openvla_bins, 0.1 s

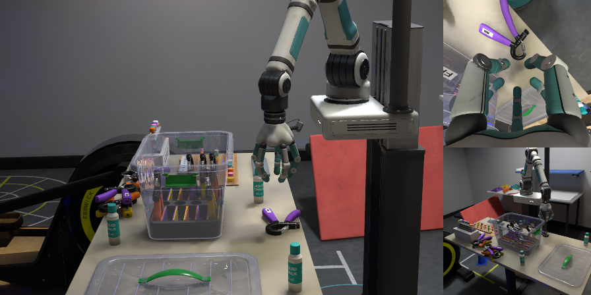R 149 74 1811, 3 96 27, -22 27 -94, 52, tips 0 -34 147, 32 -10 147, 20 27 147, -20 28 147, -33 -10 147. Base. Camera 718, -3 -97 -26

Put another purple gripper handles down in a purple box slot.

128 128 128 128 128 128 84 128 128 128 128 128 128 128 128 128 128 128 128 128 128 128 128 128 128
